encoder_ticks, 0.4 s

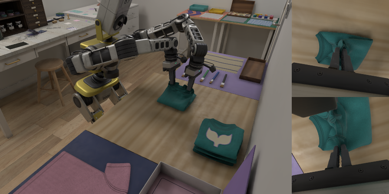R joints 115 -13 -100 79 -74 83 -95, 380 135 84, 19 -6 -98, 7 -99 8, 7. L joints 120 29 -121 85 -56 78 49, 483 142 82, -7 -8 -99, 7 -99 8, 7. Torso joints 240. Base. Camera 909 -738 660, -53 64 -56, 77 64 1
3354,1901,906,2952,1204,2994,964,7,3412,2377,671,3016,1411,2934,2603,7,240,0,0,2048

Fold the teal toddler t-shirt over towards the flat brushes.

3341,1890,898,2946,1195,2981,969,6,3403,2385,664,3026,1399,2922,2603,6,240,0,0,2048
